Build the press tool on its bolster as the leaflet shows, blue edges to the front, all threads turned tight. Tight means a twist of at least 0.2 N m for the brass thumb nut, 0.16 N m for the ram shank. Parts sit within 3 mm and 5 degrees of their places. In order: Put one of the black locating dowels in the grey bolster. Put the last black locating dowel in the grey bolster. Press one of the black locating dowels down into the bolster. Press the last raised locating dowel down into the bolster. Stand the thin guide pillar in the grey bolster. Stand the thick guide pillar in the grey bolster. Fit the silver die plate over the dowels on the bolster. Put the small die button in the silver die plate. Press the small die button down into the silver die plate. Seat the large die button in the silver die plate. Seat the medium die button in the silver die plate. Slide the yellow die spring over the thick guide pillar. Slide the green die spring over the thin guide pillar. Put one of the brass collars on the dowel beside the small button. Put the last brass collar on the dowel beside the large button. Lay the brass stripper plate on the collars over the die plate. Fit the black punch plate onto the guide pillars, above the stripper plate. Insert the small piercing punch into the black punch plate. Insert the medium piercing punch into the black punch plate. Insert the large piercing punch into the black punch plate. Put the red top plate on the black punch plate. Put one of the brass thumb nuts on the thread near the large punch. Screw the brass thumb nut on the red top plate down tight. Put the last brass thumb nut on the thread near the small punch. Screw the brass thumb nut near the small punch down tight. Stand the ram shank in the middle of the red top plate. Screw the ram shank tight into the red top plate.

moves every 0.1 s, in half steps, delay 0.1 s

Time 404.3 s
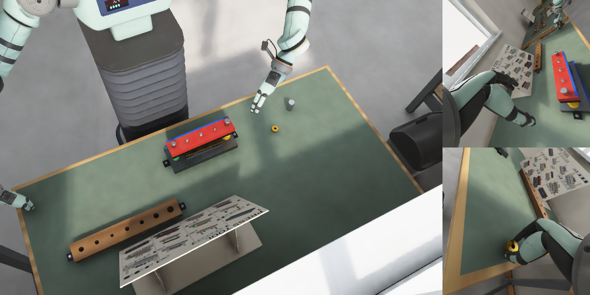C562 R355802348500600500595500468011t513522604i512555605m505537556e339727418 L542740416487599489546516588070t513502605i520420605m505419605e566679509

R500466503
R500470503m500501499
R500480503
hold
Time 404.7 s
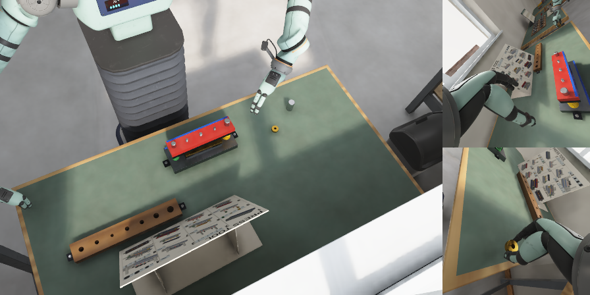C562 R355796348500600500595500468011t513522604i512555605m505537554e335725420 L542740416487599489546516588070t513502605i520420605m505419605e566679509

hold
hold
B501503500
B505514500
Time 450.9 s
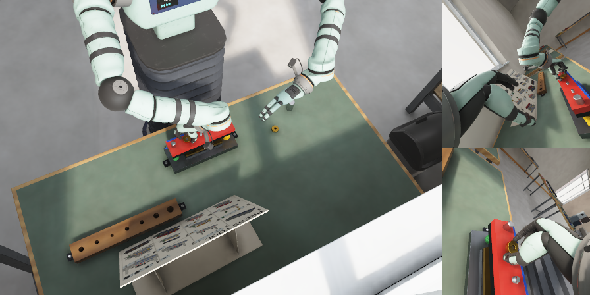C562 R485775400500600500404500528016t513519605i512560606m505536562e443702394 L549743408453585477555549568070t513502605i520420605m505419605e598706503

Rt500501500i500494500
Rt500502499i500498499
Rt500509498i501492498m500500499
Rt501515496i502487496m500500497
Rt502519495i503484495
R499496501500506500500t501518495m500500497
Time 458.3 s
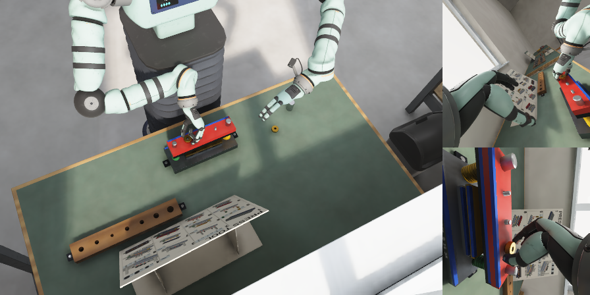C562 R487775400463582455577500436017t512516604i513557605m506536562e417729405 L549743408453585477555549568070t513502605i520420605m505419605e598706503

Ri500496500
Ri500496500
Ri500496500
Rt501508499i501494498
R499498501t502523494i503480492m500500498
Rt504536486i506469483m500500497
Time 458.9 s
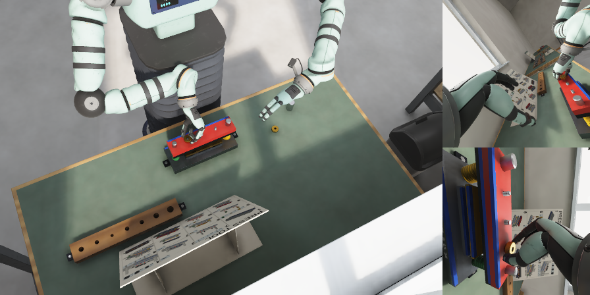C562 R487775400463582455577500436014t512517604i513552605m506536562e417729405 L549743408453585477555549568070t513502605i520420605m505419605e598706503

Rt505539483i507467480
Rt505539482i507466479m500500497
hold
Ri507466479m500500497
hold
R500498500500506500500
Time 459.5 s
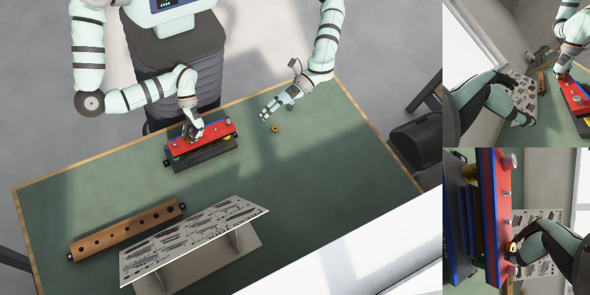C562 R487775400463582455577500436011t512519604i514551605m506536558e417729405 L549743408453585477555549568070t513502605i520420605m505419605e598706503

R500498500500518500500t506538482m500500497
R500498500500526500500
R500500500500530500500e523536531
R500500500500530500500
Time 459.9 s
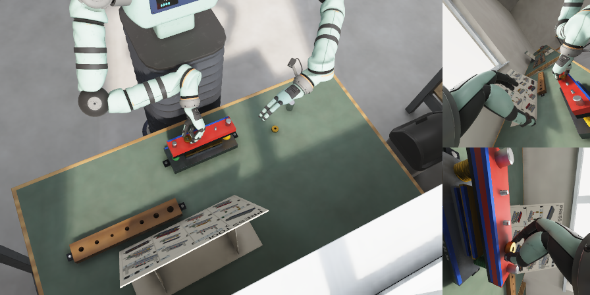C562 R487775400458582460569500428012t510519604i514551605m506536554e419734409 L549743408453585477555549568070t513502605i520420605m505419605e598706503

R499500499500526500500t509539482i507467480m500501499
R499500499500518500500
hold
hold
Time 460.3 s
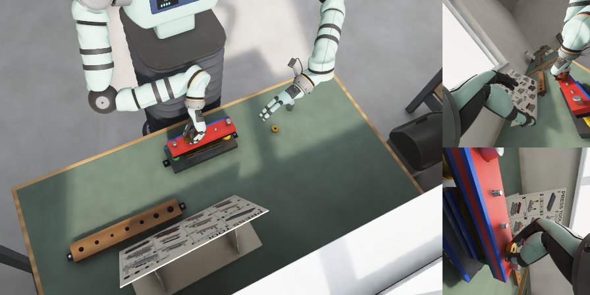C562 R487775400452582468555500416012t508519604i514551605m506537553e423740415 L549743408453585477555549568070t513502605i520420605m505419605e598706503

Rt511539481
hold
R497498500501502501500
hold
Rt512540481i507468481
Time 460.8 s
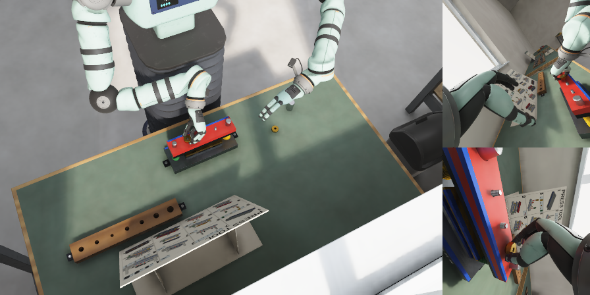C562 R487775400452582469554500416012t509519604i513551605m506537553e423741416 L549743408453585477555549568070t513502605i520420605m505419605e598706503

hold
hold
R499500501500510500500
R499500501500520500500
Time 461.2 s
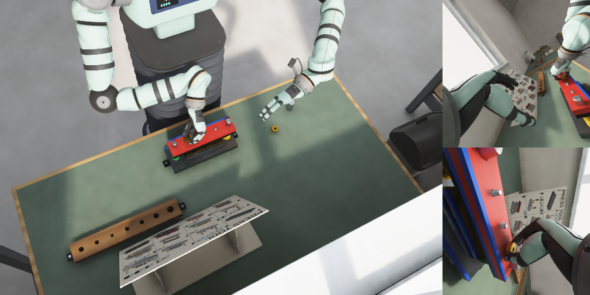C562 R487775400451582469554500416012t510519604i513551605m506537553e423741416 L549743408453585477555549568070t513502605i520420605m505419605e598706503

hold
R499500501500506500500
hold
hold
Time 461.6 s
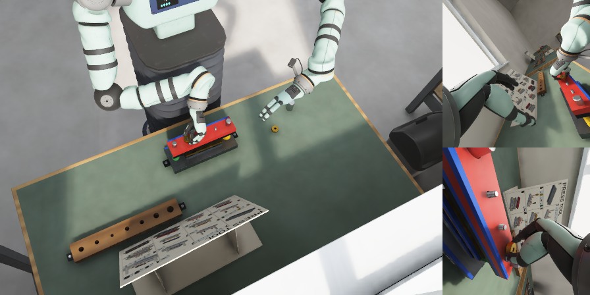C562 R487775400449582473546500411012t509519604i513551605m506537553e425744420 L549743408453585477555549568070t513502605i520420605m505419605e598706503

Rt513540480
hold
hold
R499500501500510500500
R499500501500518500500
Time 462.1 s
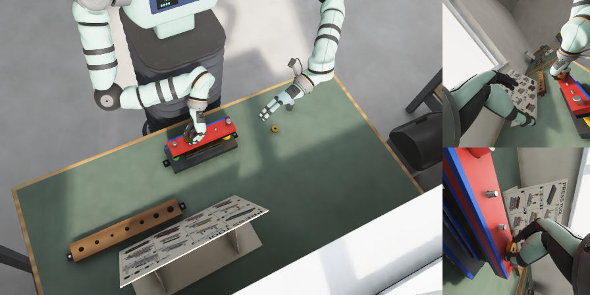C562 R487775400449582473546500411012t510519604i513551605m506537553e425744420 L549743408453585477555549568070t513502605i520420605m505419605e598706503

R499500501500514500500
hold
R499502501500502500500
hold
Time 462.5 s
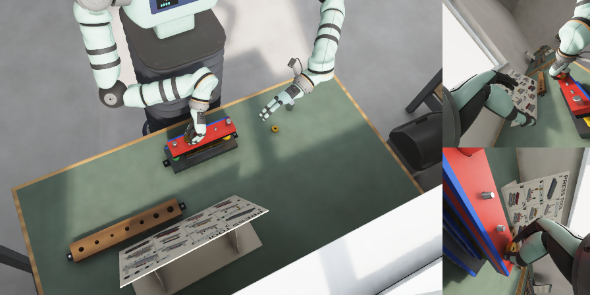C562 R487775400447582477539500408012t512519604i513551605m506537553e427747425 L549743408453585477555549568070t513502605i520420605m505419605e598706503

hold
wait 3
R500500500500510500500
R500500500500520500500
hold
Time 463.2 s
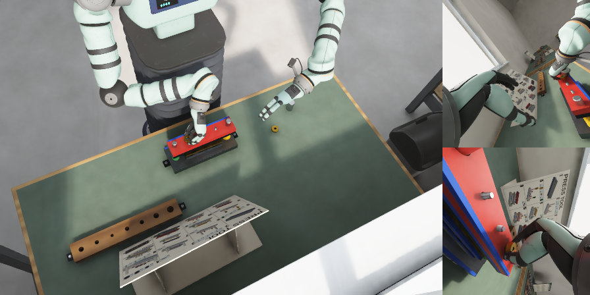C562 R487775400446581479536500407012t513519604i513551605m506537553e428748426 L549743408453585477555549568070t513502605i520420605m505419605e598706503

hold
hold
hold
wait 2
R501502501500512500500
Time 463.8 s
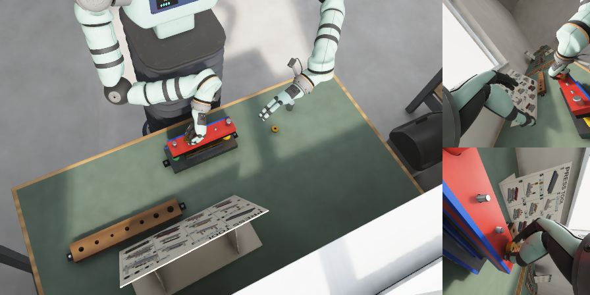C562 R487775400445581482531500405012t512519604i513551605m506537553e430749429 L549743408453585477555549568070t513502605i520420605m505419605e598706503

R500502500500520500500e525516541
R500500500499514499500
hold
hold
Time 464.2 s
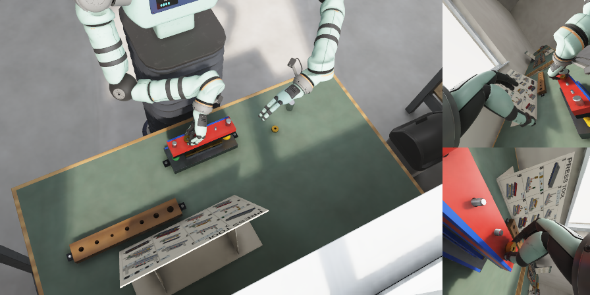C562 R487775400443581487522500403012t512519604i513551605m506537553e433751435 L549743408453585477555549568070t513502605i520420605m505419605e598706503

R500500503501502499500
hold
hold
hold
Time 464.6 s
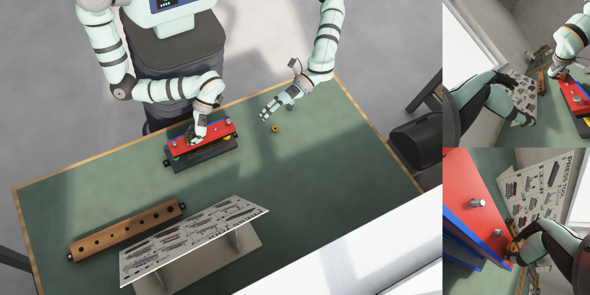C562 R487775400444582487522500402012t512519604i513551605m506537553e433752435 L549743408453585477555549568070t513502605i520420605m505419605e598706503

hold
hold
R501500501500510500500
R500500500500518500500e528508532
R501500501500514500500
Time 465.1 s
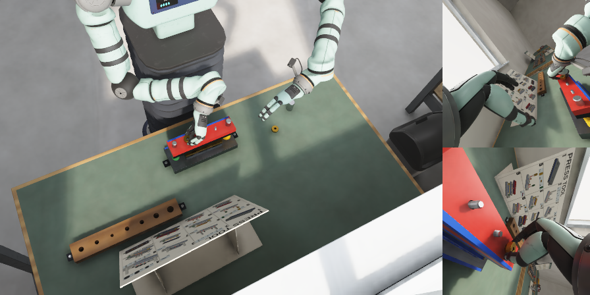C562 R487775399443582490517500402012t512519604i513551605m506537553e435752436 L549743408453585477555549568070t513502605i520420605m505419605e598706503

hold
R499500501
Rt506536482i508468481
hold
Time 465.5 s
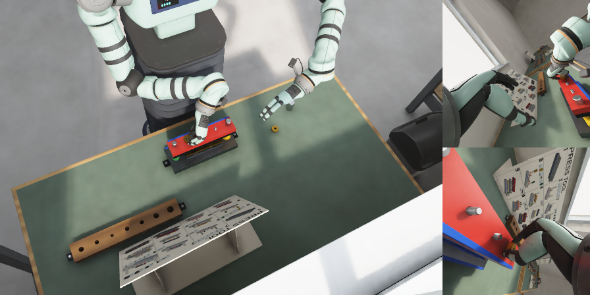C562 R487775400442581492513500401010t517521604i513551605m506537553e437753440 L550743408453585477555549568070t513502605i520420605m505419605e598706503

hold
Rt504536482
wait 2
Rt502520494i503482493
Rt501500500i500499500
Rt500499500i500501500
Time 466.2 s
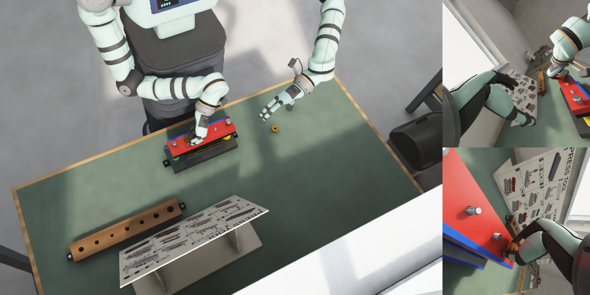C562 R487775400442581493513500401011t518521604i513552605m506537553e437753440 L550743408453585477555549568070t513502605i520420605m505419605e598706503

Rt500499500i500501500
Rt501499500i500501500
Rt501498500i500502500
Rt499493500i500509500m500500503
Rt497491500i500511499m500500505
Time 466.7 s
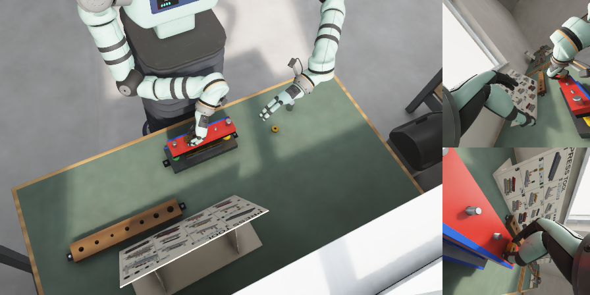C562 R487775400442581493513500401014t517519604i513554605m506537553e437753440 L550743408453585477555549568070t513502605i520420605m505419605e598706503

Rt496492501i500508500
Rm499500505
Rt498499500m499500505
R499494501t499503500m500499504
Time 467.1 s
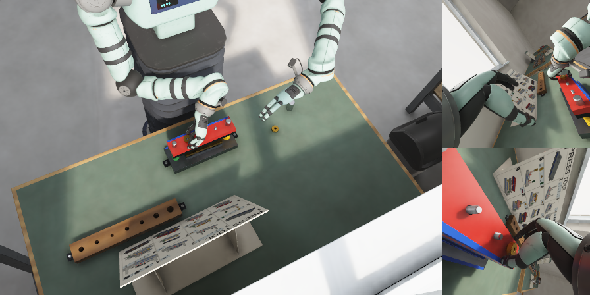C562 R487775400442581493513500401028t513510605i513565605m506537558e437753440 L549743408453585477555549568070t513502605i520420605m505419605e598706503

R499492501
Rt500503500m500500501
hold
hold
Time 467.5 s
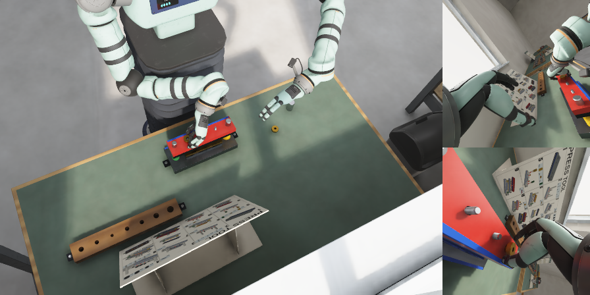C562 R487775400443582492513500401025t512513605i513565605m505536562e437753440 L549743408453585477555549568070t513502605i520420605m505419605e598706503

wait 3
R497498503500490500500t500501500i500499500e490502496
R497498503500480500500t501511498i501489498m500500499e475502489
R496496502499472499500t500502500i500498500m500500501
R495496503499466499500t501509499i501491499m500500499
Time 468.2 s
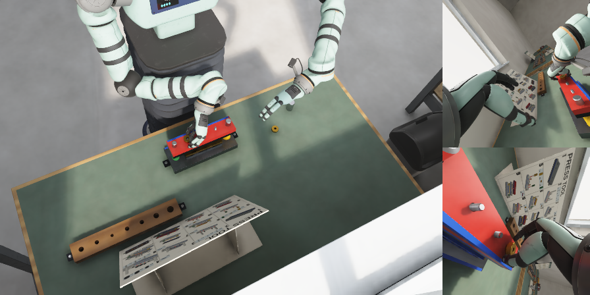C562 R487775400443581488521500402020t513516604i513562605m505537562e435753439 L550743408453585477555549568070t513502605i520420605m505419605e598706503

R495498503500462500500t499498501i499503501m500500501
R496498502503460500500
R496498502503458500500
R496498504500456500500i500502500e453454429
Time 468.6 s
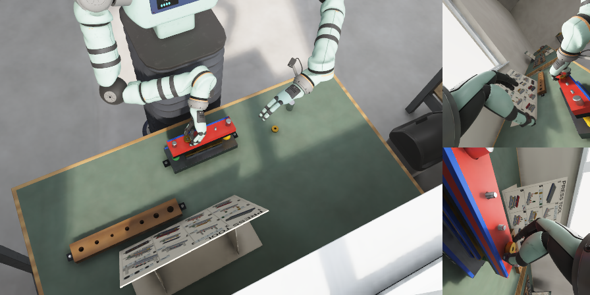C562 R487775400449582472547500412019t513517605i513560605m505537562e425749428 L549743408453585477555549568070t513502605i520420605m505419605e598706503

R495498506500454500500
R493498505503456500500
R495496503503472500500
R496496502
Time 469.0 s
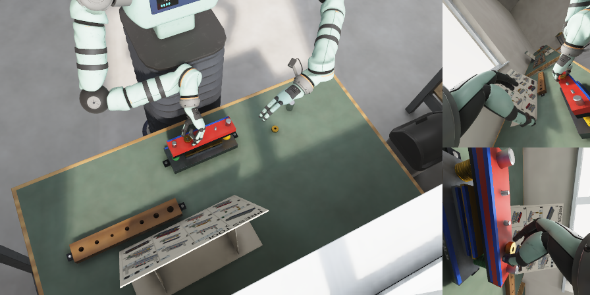C562 R487775400461581457574500433021t512516605i513562605m505537563e415739414 L549743408453585477555549568070t513502605i520420605m505419605e598706503

hold
hold
Rt500505500i500497500
Rt500507500i500495500
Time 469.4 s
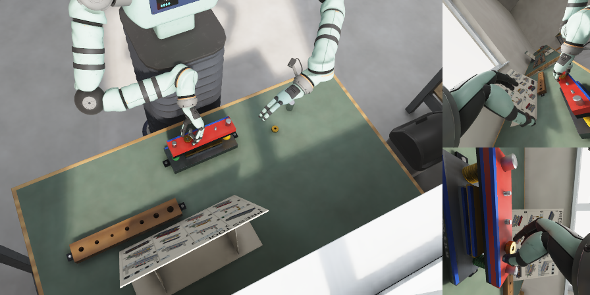C562 R487775400463582456577500436021t512516605i513562605m505537563e414737412 L549743408453585477555549568070t513502605i520420605m505419605e598706503

Rt500507500i500495500
Rt500502499i500495500
Rt500501499i500495500
Ri500495500
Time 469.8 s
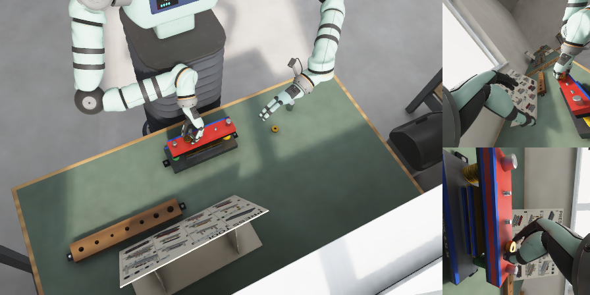C562 R487775401463582456577500436015t512519605i513557606m505537563e414737412 L549743408453585477555549568070t513502605i520420605m505419605e598706503

Ri500498500
Rt501517496i502486495m500500498
Rt504531489i505474488m500500497
Rt505540481i507466480
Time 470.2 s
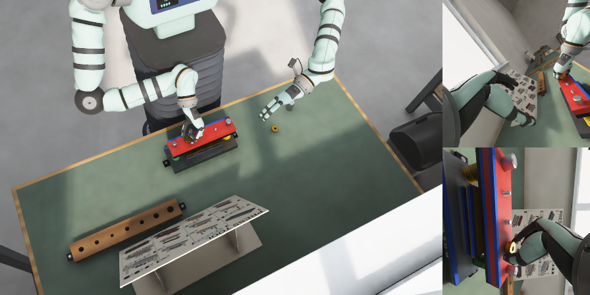C562 R487775400463582456577500436013t512519605i513553605m505537562e414737412 L549743408453585477555549568070t513502605i520420605m505419605e598706503

Rm500500497
Rt505539481
Ri508466480m500500497
Ri507466480
hold
R499498501500502500500m500500497
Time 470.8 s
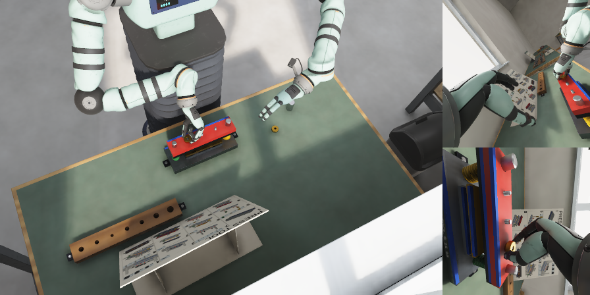C562 R487775400463582456577500436011t513521604i513553605m505537557e414737412 L549743408453585477555549568070t513502605i520420605m505419605e598706503

R500498500500512500500
R500498497500522500500e520522523
R501500499499528499500m500501498
R501500499499530499500
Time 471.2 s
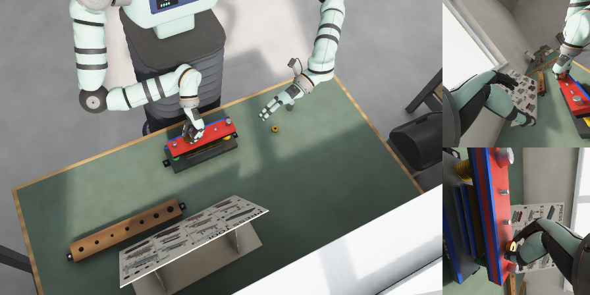C562 R487775400458582460569500428011t511521604i514552605m505537554e416740415 L549743408453585477555549568070t513502605i520420605m505419605e598706503

R499500499500528500500
R497500500499524501500
R497500500499514501500
Rt511539481
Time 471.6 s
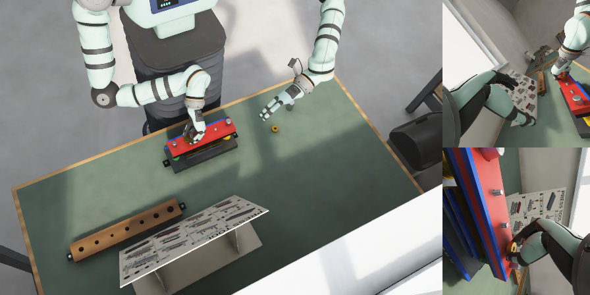C562 R487775400452582468554499416011t507521604i514552605m505538553e421747424 L550743408453585477555549568070t513502605i520420605m505419605e598706503

hold
hold
Rt512540480i506467481
hold
hold
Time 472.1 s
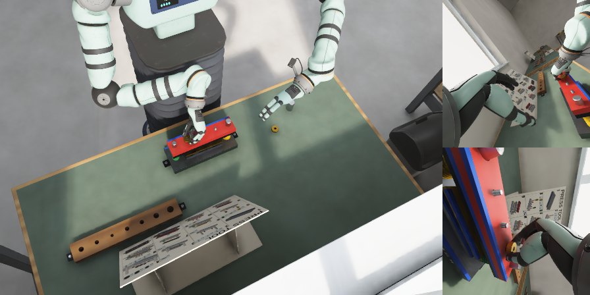C562 R487775400452582468554499416011t508521604i514552605m505538553e422747424 L549743408453585477555549568070t513502605i520420605m505419605e598706503

R497498500501510501500
R499500499501516501500t513540480i506468481
R497500500501512501500
hold
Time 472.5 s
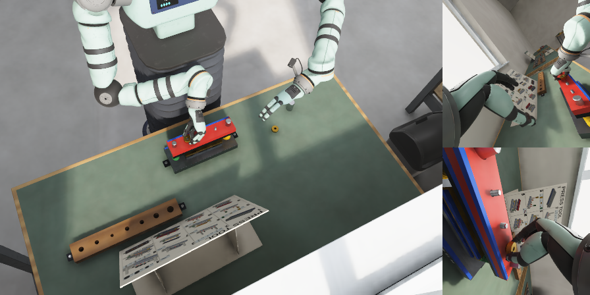C562 R487775400450582470551499414011t508521604i514552605m505538553e424749427 L549743408453585477555549568070t513502605i520420605m505419605e598706503

R497500500500502500500
hold
Rt514540479i506468482
hold
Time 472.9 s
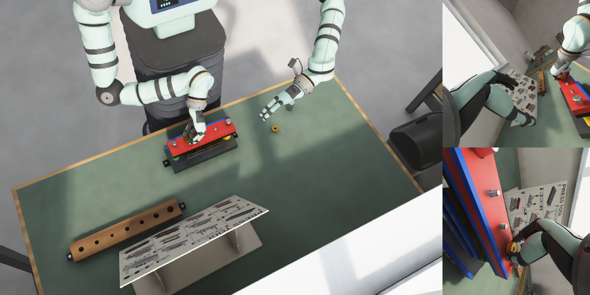C562 R487775400450582472548499412011t508520604i514552604m505538553e424749427 L549743408453585477555549568070t513502605i520420605m505419605e598706503

hold
hold
hold
R497500500500510500500e510504506
R497500500500516500500
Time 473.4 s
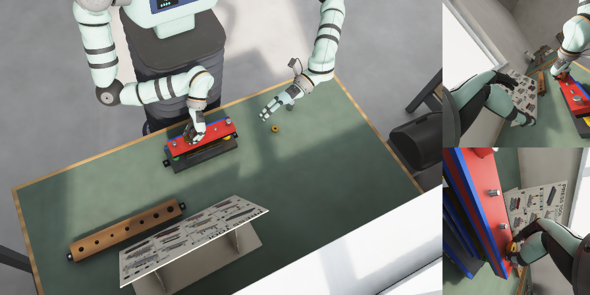C562 R487775400449582472548500412012t509520604i514551604m505538553e424749427 L549743408453585477555549568070t513502605i520420605m505419605e598706503

R497500500501512501500
Rt514541479i506469483
hold
hold
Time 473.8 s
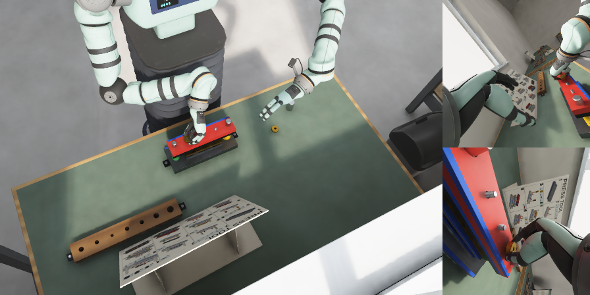C562 R487775400447581475542500409012t509520604i514551604m505538553e426750430 L550743408453585477555549568070t513502605i520420605m505419605e598706503

hold
hold
Rt515541478
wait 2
Rt508523493i502483494
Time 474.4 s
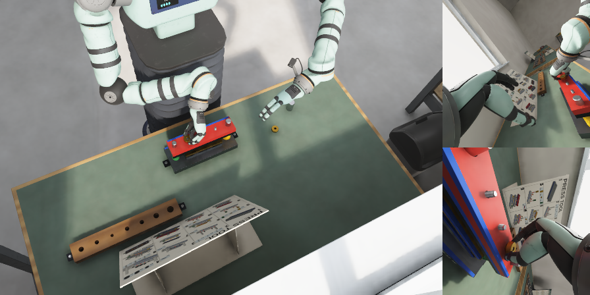C562 R487775400447581475542500409012t510520605i514552604m505538553e426750430 L549743408453585477555549568070t513502605i520420605m505419605e598706503

Rt499500500i500499500
Rt499499500i500501500
Rt500499500i501501500
Rt501499500i500501500
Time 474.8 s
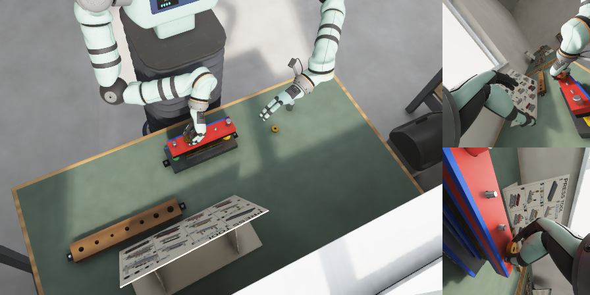C562 R487775400447581476542500409016t509517605i513554605m505538553e426750430 L550743408453585477555549568070t513502605i520420605m505419605e598706503

Rt501498500i500502500
Rt502493499i500509500m500499503
Rt503495500i500513500m500500505
Rt502498500i499509500m500500505
Ri499503500m500500505
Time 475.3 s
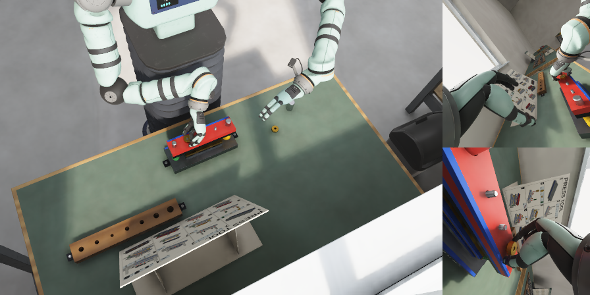C562 R487775400447581476541500409024t511512604i513562605m505537556e426750430 L549743408453585477555549568070t513502605i520420605m505419605e598706503

R499496501t501502500i500499500m500499504
R499492501m500499503
Ri500499500m500500502
hold
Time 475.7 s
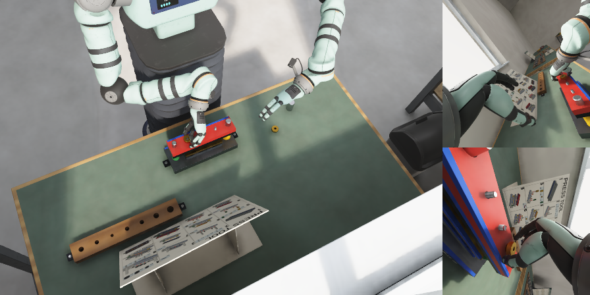C562 R487775400447581476541500409024t512514605i513565605m505536561e427750430 L549743408453585477555549568070t513502605i520420605m505419605e598706503

Rm500500501
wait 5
R496496502499492499500t500504500i500497500
R496496502499484499500t501516497i501485497m500500498
R497498503501478499500t500504500i500496500m500500499
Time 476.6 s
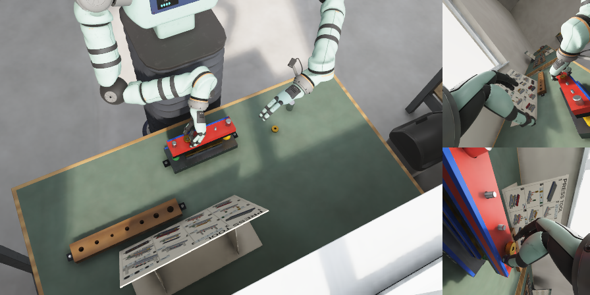C562 R487775400448581474544500410023t513514605i513564605m505536562e426750429 L550743408453585477555549568070t513502605i520420605m505419605e598706503

R497498503501472499500t500498500i500502501m500500501
R496498502500470500500i500507501m500500501e470464447
R496498502500468500500i500504500
R496498502501466501500i500501500
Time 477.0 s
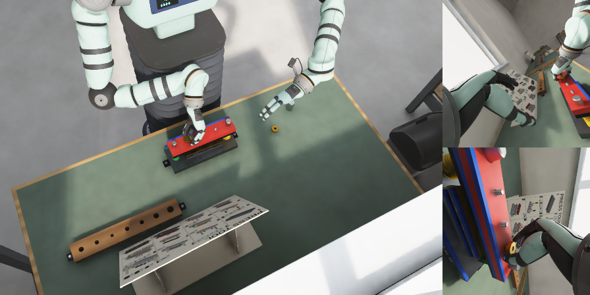C562 R487775400453582466558499419018t513517604i513560605m505536562e419744420 L549743408453585477555549568070t513502605i520420605m505419605e598706503

R495496503501466501500
R495496503501480499500
R497498503501494499500
R499498501
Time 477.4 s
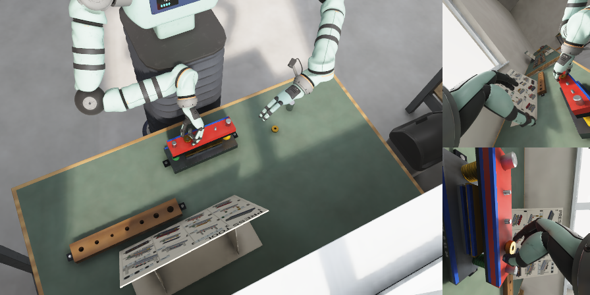C562 R486775400463582455577500436020t513516604i513562605m505536562e414736411 L549743408453585477555549568070t513502605i520420605m505419605e598706503

hold
hold
hold
Rt500505500i500495500
hold
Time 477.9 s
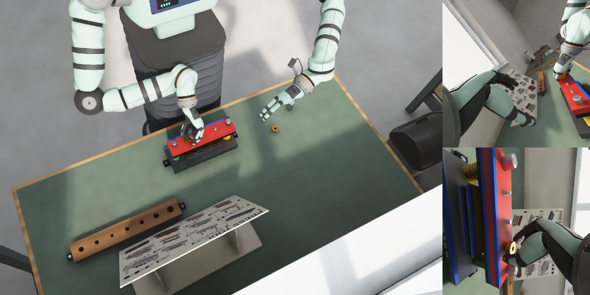C562 R487775400463582456577500436020t513516604i513562605m505536562e414736411 L549743408453585477555549568070t513502605i520420605m505419605e598706503

Rt500505500i500495500
Rt500499500i500495500
Ri500495500
Ri500495500
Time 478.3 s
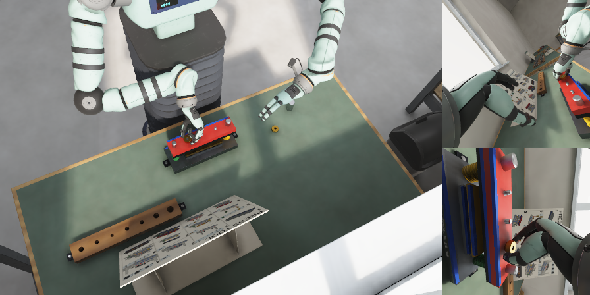C562 R486775400463582456577500436015t513518605i513556605m505536562e414736411 L549743408453585477555549568070t513502605i520420605m505419605e598706503

Rt500507499i500494498
Rt502523494i503481492m500500498
Rt504536486i506470484m500500497
Rt504539482i507467480
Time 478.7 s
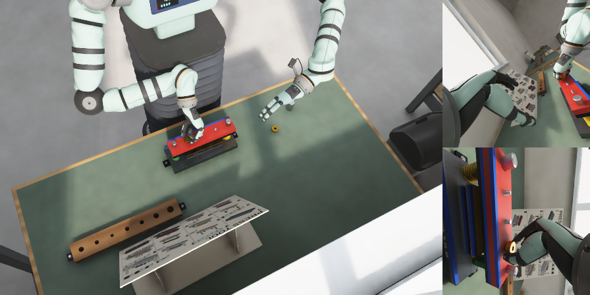C562 R487775400463582456577500436012t513519604i513552605m505536561e414736411 L549743408453585477555549568070t513502605i520420605m505419605e598706503

Ri507466480m500500497
hold
Rm500500497
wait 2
R500498500500510500500i507465479m500500497
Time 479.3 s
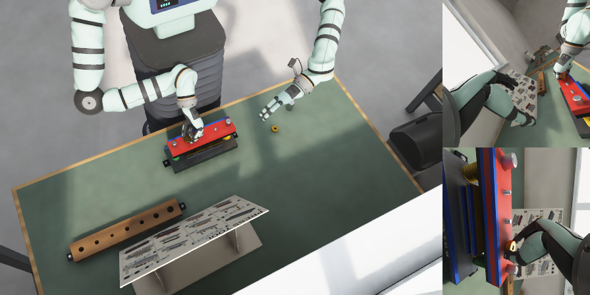C562 R486775400463582456577500436011t513521604i513553605m506537556e414736411 L549743408453585477555549568070t513502605i520420605m505419605e598706503

R500500500500522500500
R500500500500528500500
R500500500500530500500e528532538
R500500500499528499500t506537482m500501499
